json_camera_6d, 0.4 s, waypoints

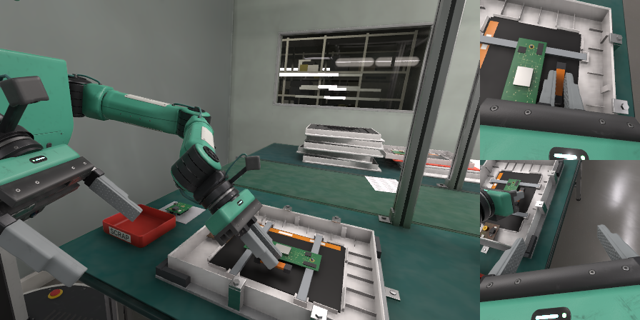R -156 87 283, 74 66 14, -5 26 -96, 110. L 56 169 425, 66 74 -14, -43 21 -88, 13. Base. Camera 308, 5 -97 -25
{"right": {"position": [-0.156, 0.087, 0.283], "rotation": [0.675, -0.704, -0.222, -0.049, 0.258, -0.965], "gripper": 0.110}, "left": {"position": [0.056, 0.169, 0.425], "rotation": [0.617, -0.642, -0.455, -0.427, 0.212, -0.879], "gripper": 0.013}, "base": [0.000, 0.000, 0.000]}

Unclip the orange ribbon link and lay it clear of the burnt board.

{"right": {"position": [-0.156, 0.087, 0.283], "rotation": [0.675, -0.704, -0.221, -0.049, 0.257, -0.965], "gripper": 0.110}, "left": {"position": [0.055, 0.180, 0.427], "rotation": [0.617, -0.642, -0.455, -0.427, 0.213, -0.879], "gripper": 0.000}, "base": [0.000, 0.000, 0.001]}
